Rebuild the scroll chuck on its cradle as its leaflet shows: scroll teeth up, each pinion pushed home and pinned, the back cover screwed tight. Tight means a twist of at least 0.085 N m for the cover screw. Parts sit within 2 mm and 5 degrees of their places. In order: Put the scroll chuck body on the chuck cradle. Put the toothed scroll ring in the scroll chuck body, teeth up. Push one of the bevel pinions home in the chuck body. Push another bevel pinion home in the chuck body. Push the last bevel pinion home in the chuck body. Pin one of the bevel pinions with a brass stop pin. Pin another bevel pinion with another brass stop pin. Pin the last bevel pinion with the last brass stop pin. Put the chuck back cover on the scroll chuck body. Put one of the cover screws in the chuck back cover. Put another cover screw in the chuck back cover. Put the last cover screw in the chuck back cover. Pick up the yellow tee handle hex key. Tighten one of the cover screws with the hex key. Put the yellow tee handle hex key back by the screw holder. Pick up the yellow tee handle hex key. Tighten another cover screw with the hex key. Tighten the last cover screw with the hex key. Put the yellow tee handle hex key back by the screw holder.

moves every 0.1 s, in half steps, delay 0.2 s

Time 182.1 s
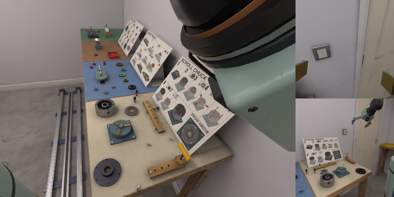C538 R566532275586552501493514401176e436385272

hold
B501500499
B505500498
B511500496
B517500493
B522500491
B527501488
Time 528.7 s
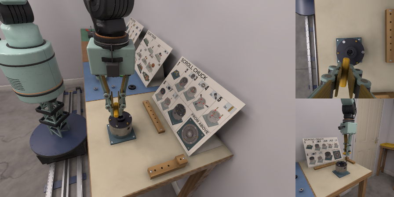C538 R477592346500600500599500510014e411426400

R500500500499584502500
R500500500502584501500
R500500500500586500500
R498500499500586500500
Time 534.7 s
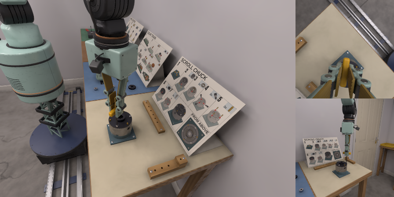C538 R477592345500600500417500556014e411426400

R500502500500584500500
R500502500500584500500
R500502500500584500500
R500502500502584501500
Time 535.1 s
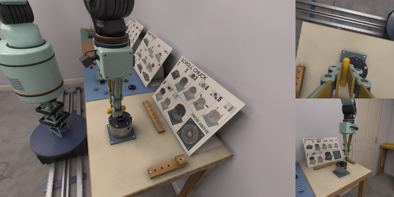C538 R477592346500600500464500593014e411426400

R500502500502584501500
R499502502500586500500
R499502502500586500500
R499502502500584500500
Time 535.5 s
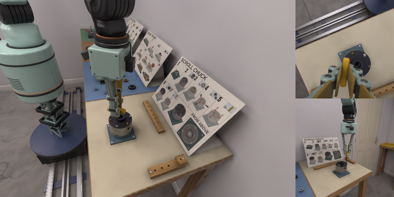C538 R478592346500600500524500597014e411427400

R500502500502584501500
R500502500502584501500
R500502500500584500500
R500502500500584500500
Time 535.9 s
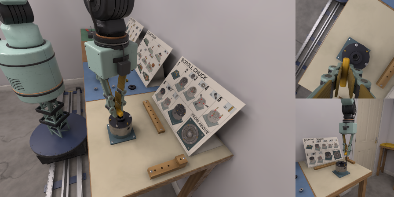C538 R477592346500600499576500565014e411426400

R500502500500584500500
R500502500503584500500
R500502500503584500500
R500502500501586498500
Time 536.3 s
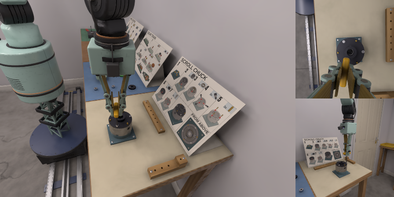C538 R477592346500600499599500510014e411426401

R500502500500586500500
R500502500500584500500
R500502500500584500500
R500502500501584498500
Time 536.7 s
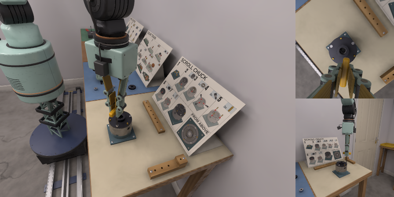C538 R477592346500600499587499451014e411426400

R500502500500584500500
R500502500500586500500
R500502500500586500500
R500502500501584498500
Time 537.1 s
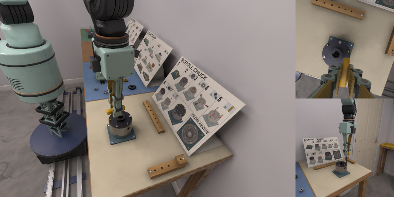C538 R477592346500600500544499410014e411426400

R498502499501584498500
R501502498502584501500
R500502500502574501500
R500502500500544500500
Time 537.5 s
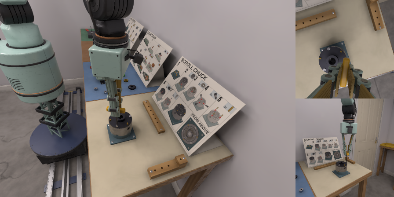C538 R477592346501600500483500401014e411426400

R499502502498516499500
hold
hold
R500494500502486501500
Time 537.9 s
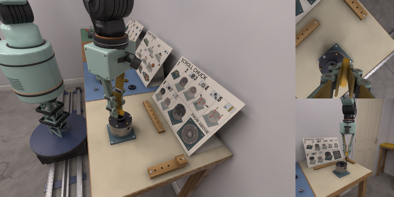C538 R477592346501600500450500413014e411426400

R500488500500468500500
R500488500500444500500
R500496500500426500500
R500500500502416501500
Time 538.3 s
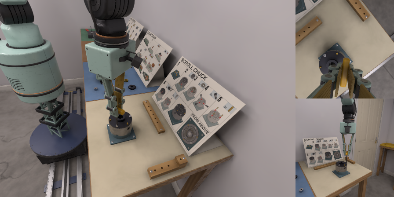C538 R477591346500600500459500409014e411426401

R500500500502414501500
R500498500500414500500
R500500500500416500500
R499500502500416500500
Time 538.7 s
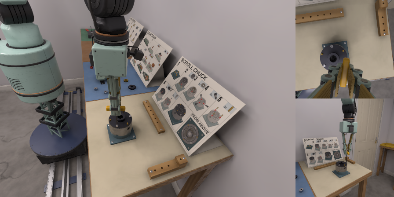C538 R477591346500600500515500401014e411426401

R500500500500414500500
R500500500500414500500
R500500500500414500500
R500500500500414500500
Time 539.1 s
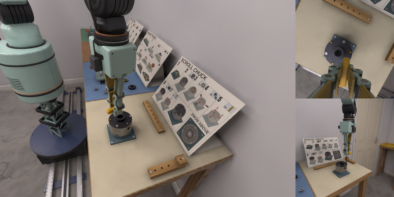C538 R477591346500600500570500428014e410426401

R500500500500414500500
R500500500500416500500
R500500500500416500500
R500500500500414500500
